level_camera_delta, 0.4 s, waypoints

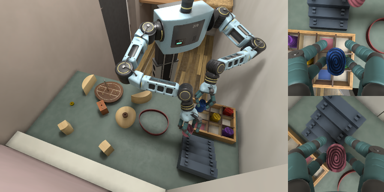R 222 709 272, 22 84 -49, -91 0 -42, 31, tips 19 -24 131, 19 24 131, -19 24 131, -19 -23 131. L 319 709 425, -14 85 -50, -96 -1 27, 31, tips 19 23 131, 19 -23 131, -19 -24 131, -19 24 131. Base. Camera 1769, -2 82 57, 100 3 0

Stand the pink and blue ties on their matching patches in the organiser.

R500500500500500500499i500500501m500496499r500502499 L500500500500500500501t500500500i500499501m500503500r500497499 B481509549
